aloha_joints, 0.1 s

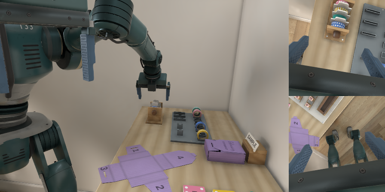R joints 114 12 -91 82 -67 97 -109, 443 -1 1131, 0 0 -100, 0 -100 0, 110. L joints 104 -12 111 133 -96 -37 13, 168 519 946, -31 41 -86, 80 60 0, 110. Torso joints 394. Base. Camera 748 -107 1186, -69 67 -27, 70 72 2
[1.819, -0.217, 1.934, 2.328, -1.668, -0.646, 0.228, 1.00, 1.985, 0.217, -1.582, 1.438, -1.177, 1.699, -1.896, 1.00, 0.394, 0.000, 0.000, 0.000]

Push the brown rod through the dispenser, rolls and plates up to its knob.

[1.828, -0.235, 1.910, 2.331, -1.710, -0.666, 0.254, 1.00, 1.985, 0.217, -1.582, 1.439, -1.177, 1.699, -1.896, 1.00, 0.394, 0.000, 0.000, 0.000]
